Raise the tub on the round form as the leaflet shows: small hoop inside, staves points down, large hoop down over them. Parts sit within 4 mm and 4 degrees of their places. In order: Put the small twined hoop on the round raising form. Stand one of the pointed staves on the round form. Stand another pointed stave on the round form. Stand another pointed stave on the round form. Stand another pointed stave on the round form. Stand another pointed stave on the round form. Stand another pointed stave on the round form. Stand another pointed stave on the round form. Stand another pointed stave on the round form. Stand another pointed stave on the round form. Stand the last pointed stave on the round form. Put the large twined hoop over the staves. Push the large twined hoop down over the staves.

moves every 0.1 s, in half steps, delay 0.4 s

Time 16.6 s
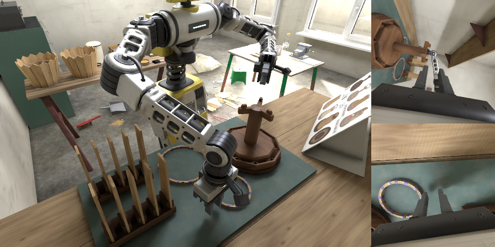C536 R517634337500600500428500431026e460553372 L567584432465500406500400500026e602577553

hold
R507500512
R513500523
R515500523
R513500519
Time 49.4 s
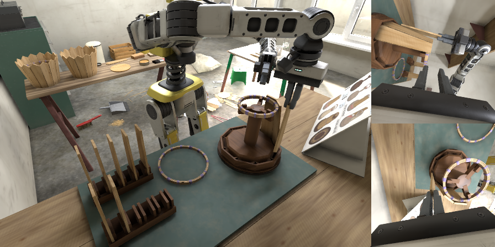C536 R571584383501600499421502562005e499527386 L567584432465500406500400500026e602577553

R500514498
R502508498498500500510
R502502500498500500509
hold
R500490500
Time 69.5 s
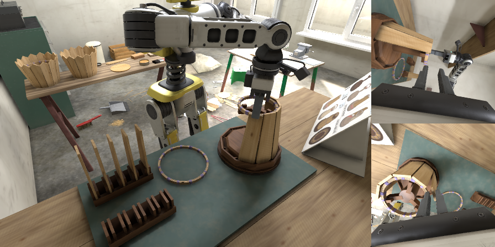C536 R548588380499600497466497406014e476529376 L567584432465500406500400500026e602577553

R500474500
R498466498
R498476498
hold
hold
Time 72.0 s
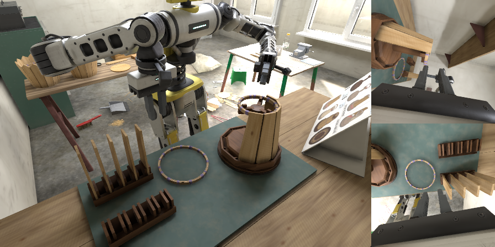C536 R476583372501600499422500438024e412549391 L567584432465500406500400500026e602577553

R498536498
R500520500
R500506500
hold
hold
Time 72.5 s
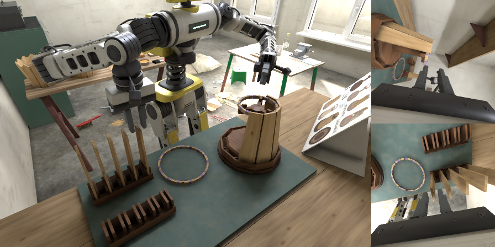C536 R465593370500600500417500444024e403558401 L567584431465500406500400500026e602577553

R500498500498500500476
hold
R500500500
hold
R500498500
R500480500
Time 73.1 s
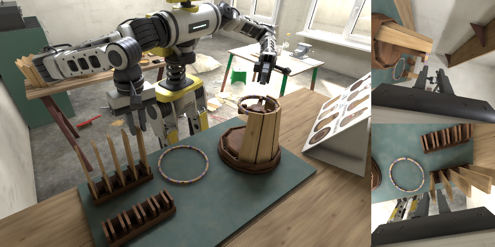C536 R465594370500600500417500444005e403558402 L567584431465500406500400500026e602577553

R500458500
R502438500
R508426504
R533440522502492500500
R562462540502486500500
R579482551500484500500
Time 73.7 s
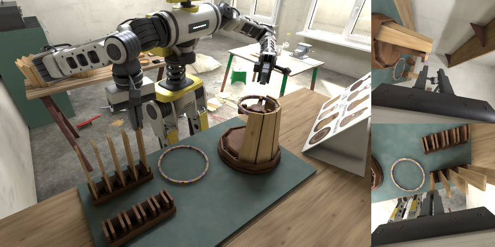C536 R465590370500600499417500444005e403558401 L567584431465500406500400500026e602577553

R587496557500482500500
R589502559500480500500
R591502557502480498500e569446458
R591500557502480498500e576440462
R589500557500480498500e586442467
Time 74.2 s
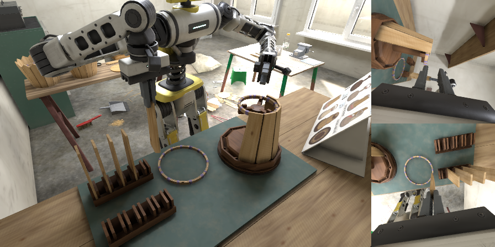C536 R477576378500600500422500438005e411549392 L567584431465500406500400500026e602577553

R591502559500480498500e594446471
R591502557500482498500e601452478
R591502557502482498500e607458486
R591500557502480498500e610460496
R591500555500480498500
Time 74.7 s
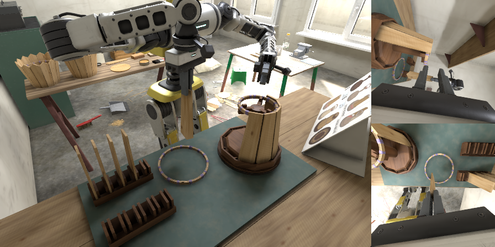C536 R501577394500600500435499424005e432534380 L567584431466500406500400500026e602577553

R593500555500482498500
R593500555500482498500
R593500551500482498500
R598500540500484498500
R601502524502486498500e590496535
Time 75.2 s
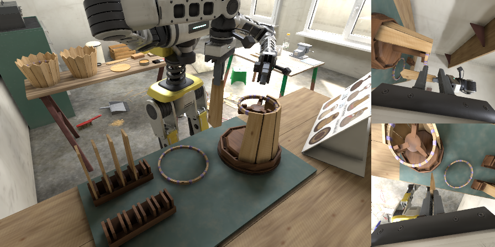C536 R526577409500600500450499413005e461522377 L567584431466500406500400500026e602577553

R590508497e568506528
R572514476500498498500
R542524474
R515530483500500498500
R502520492
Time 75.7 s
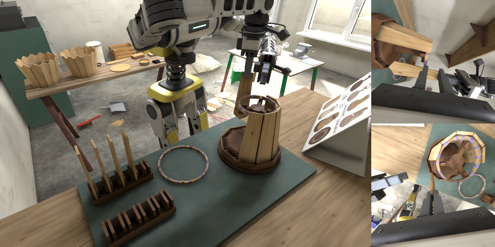C536 R552577422499600500464500407005e490519385 L567584432466500406500400500026e602577553

hold
hold
R498510496
R496520492502500500500
R498526492504500498500
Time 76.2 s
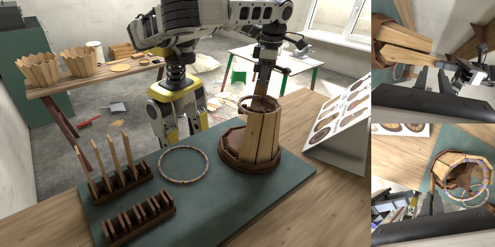C536 R562582418500600501465501406005e496523386 L567584431465500406500400500026e602577553

R498526494
R498524498
R500520500502500500500
R502512502
R502506502500500500510
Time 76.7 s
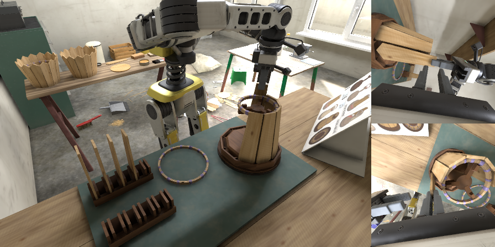C536 R561586416501600502465502406005e496525385 L567584431465500406500400500026e602577553

R500504502500500500509
hold
hold
R500498500
R500488500
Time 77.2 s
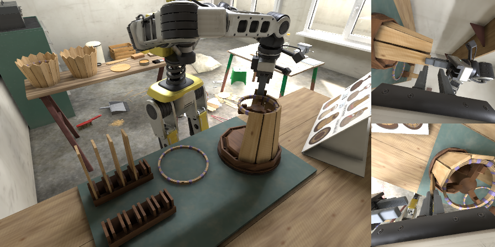C536 R561590416501600503465503406009e496527384 L567584431465500406500400500026e602577553

R500480498
R497486488
R493494482
R493498482
R495500488
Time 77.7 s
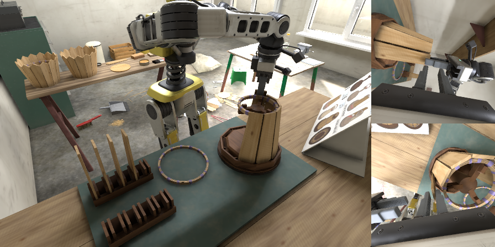C536 R561590416501600503465504406014e496527384 L567584432465500406500400500026e602577553

R496500492
R498500494
R498496494
R498488496500500500510
R500474502
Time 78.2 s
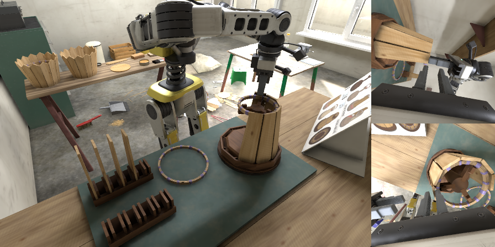C536 R560588413501600503465504406014e493527383 L567584432465500406500400500026e602577553

R502466504
R502476504
hold
hold
hold
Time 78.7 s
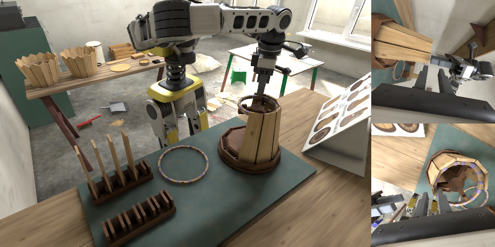C536 R559585412501600503465504406024e492526383 L567584431465500406500400500026e602577553

R482500491500502500500
R461500482500506500500
R436500468500512500500
R416502461498514500500e413494475
R406502457498516500500
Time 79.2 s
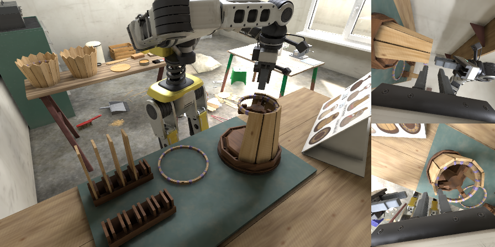C536 R559582412501600503465504406024e492524383 L567584432465500406500400500026e602577553

R402500456500518502500
R402500454500518502500
R402502454500516502500
R400502454500516502500
R402502454500518502500
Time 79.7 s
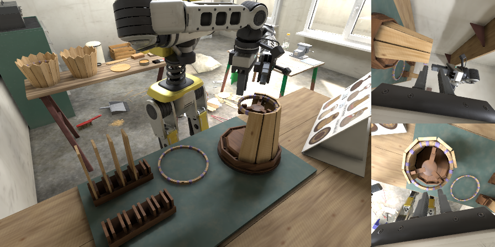C536 R539582402502600502454503411024e472524377 L567584432465500406500400500026e602577553

R402500454498518502500
R402500454498516502500
R402502454500516502500
R400502454500518502500
R401500452498518504500
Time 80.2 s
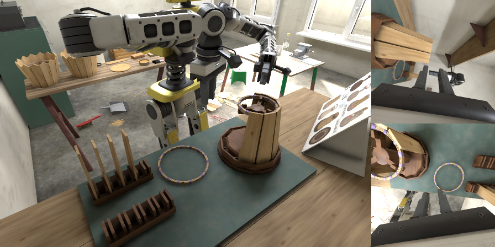C536 R512582390502600502440503420024e442532377 L567584432465500406500400500026e602577553

R402500454498516504500
R402500454500516502500
R401502452500518502500e453550549
R402504454500518502500
R412510457500514502500e463530544
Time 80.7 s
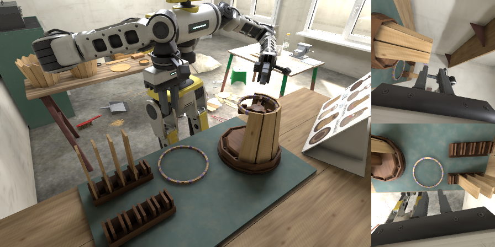C536 R485583377501600500427501431024e417545387 L567584432465500406500400500026e602577553

R436530468500510504500e470508538
R465548482498506502500e478498531
R484548491e483490523
R494538498e491492512
R500520500500500502500
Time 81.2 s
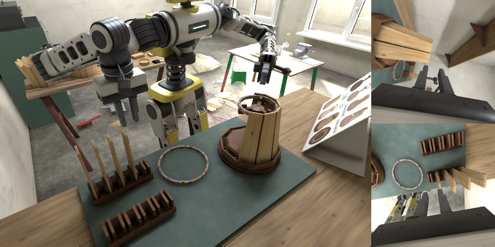C536 R460585366501600501418501443024e403557400 L567584432465500406500400500026e602578553

hold
hold
hold
R500500500500500500476
hold
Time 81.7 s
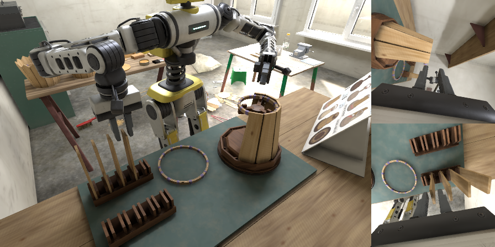C536 R457594365500600500417500444024e400556406 L567584432465500406500400500026e602578553

hold
hold
R500488500
R500468500
R502446500
R504426502
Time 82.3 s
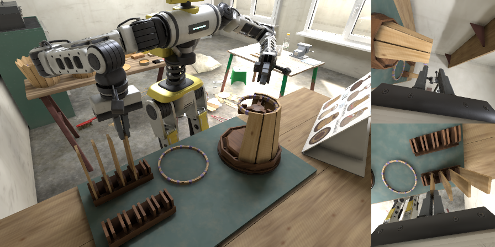C536 R457594365500600500417500444005e400556406 L567584432465500406500400500026e602578553

R521430515500490500500
R554454535500474500500
R577476553500464500500
R589492559502458500500
R591500561502456500500
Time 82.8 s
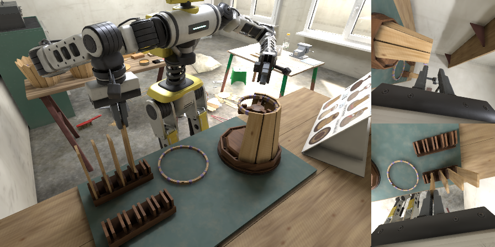C536 R457583365500600500417500444005e401555403 L567584432465500406500400500026e602578553

R592502563502458500500
R592502563500458498500e565462454
R593502561500456498500
R591500561502456498500
R592502563502458498500
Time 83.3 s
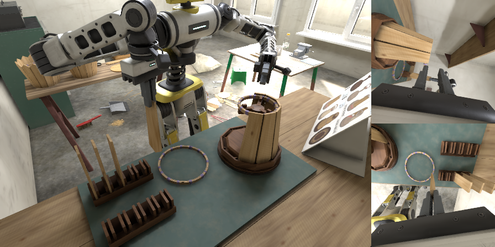C536 R477576378499600500440499420005e412548391 L567584431465500406500400500026e602578553

R593502561500458498500
R595502562500458500500
R597500558502462500500e617468483
R597500554502466498500e616470497
R599498550500470498500e616478505
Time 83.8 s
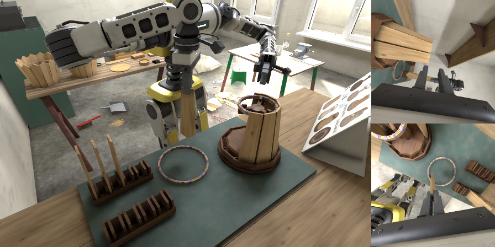C536 R502577395500600500476500403005e434538378 L567584431465500406500400500026e602577553

R602500546500472498500e617484515
R598504540500476498500
R588510533502480498500
R565520522502486498500
R534530506
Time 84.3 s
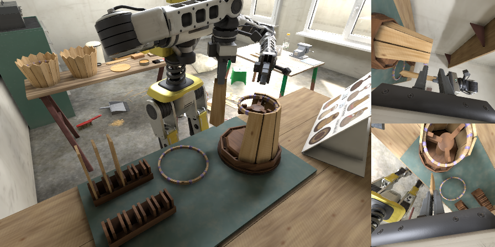C536 R528577411499600500511500401005e467530375 L567584431465500406500400500026e602578553

R510528497
R502514496500500500500
hold
R500500500
hold
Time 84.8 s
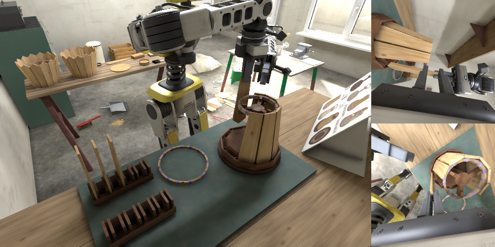C536 R548581418500600501527501404005e487531379 L567584432465500406500400500026e602577553

R500504498502500500500
R500514496
R502522494502500500500
R502526494502500500500
R500526496502500500500
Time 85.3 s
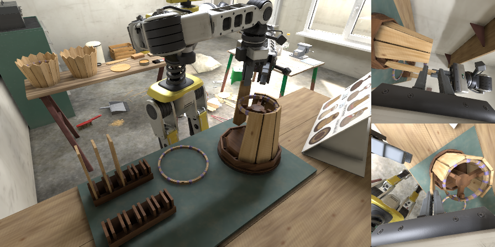C536 R548582418500600501527501404005e487532379 L567584432465500406500400500026e602577553

R500522498502500500500
R500516500
R500510502
R500506502500500500510
R500502502502500500509
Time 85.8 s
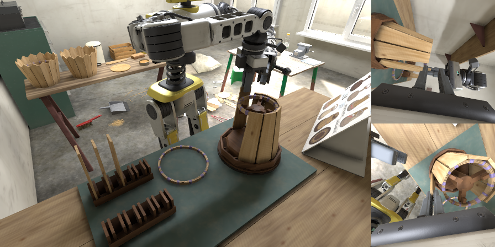C536 R548588417499600503527503404005e487535378 L567584432465500406500400500026e602577553

hold
R500500498500500500500
R500494498
R500484500
R500482494
